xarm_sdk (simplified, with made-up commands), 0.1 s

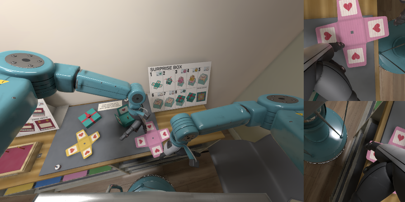R 270 -130 87, -14 -60 -78, 6 79 -62, 96, tips 17 -31 114, 26 141 99, 5 41 64. L 344 93 113, -67 46 -58, -42 42 81, 96, tips 17 31 114, 27 -144 97, 6 -40 64. Base. Head 0 50. Camera 171 0 594, 64 0 -77, 0 -100 0
right.set_servo_cartesian([269.7, -129.8, 87.1, -141.9, -4.1, 172.1])
right.set_gripper_position(850)
right.move_thumb(17.1, -30.9, 114.3)
right.move_index(26.5, 141.0, 98.8)
right.move_middle(5.1, 40.5, 63.5)
left.set_servo_cartesian([344.4, 93.4, 113.4, 125.9, -5.0, -127.7])
left.set_gripper_position(850)
left.move_thumb(16.9, 31.4, 113.6)
left.move_index(26.7, -143.5, 97.3)
left.move_middle(5.8, -40.5, 63.8)
base.move(0.0, 0.0, 0.0)
head.move(0.1, 50.5)

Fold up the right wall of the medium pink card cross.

right.set_servo_cartesian([264.9, -133.2, 84.4, -142.0, -4.1, 172.2])
right.set_gripper_position(846)
right.move_thumb(17.0, -31.7, 113.8)
right.move_index(26.5, 141.4, 98.5)
right.move_middle(5.1, 40.6, 63.4)
left.set_servo_cartesian([344.8, 94.4, 106.1, 126.2, -5.1, -127.7])
left.set_gripper_position(846)
left.move_thumb(17.1, 31.6, 113.5)
left.move_index(26.7, -144.2, 95.7)
left.move_middle(5.7, -40.4, 64.4)
